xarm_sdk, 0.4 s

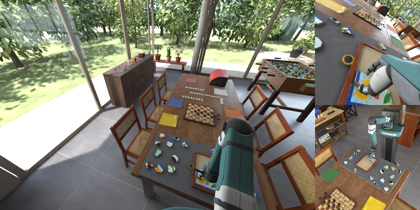R 423 -91 817, -7 22 -97, 83 -53 -18, 21, tips 15 22 124, 15 70 126, 6 45 63. Base. Camera 26 183 1744, 79 9 -61, 11 -99 0
arm.set_servo_cartesian([423.4, -91.0, 817.0, -169.8, -8.4, 56.0])
arm.set_gripper_position(184)
arm.move_thumb(14.9, 21.9, 124.3)
arm.move_index(14.5, 70.4, 125.6)
arm.move_middle(6.4, 45.0, 62.7)
base.move(0.0, 0.0, 0.0)

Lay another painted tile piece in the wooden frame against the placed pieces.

arm.set_servo_cartesian([425.8, -89.6, 813.4, -170.0, -7.6, 58.1])
arm.set_gripper_position(52)
arm.move_thumb(15.3, 32.7, 122.4)
arm.move_index(15.9, 59.7, 123.5)
arm.move_middle(6.4, 45.0, 62.6)
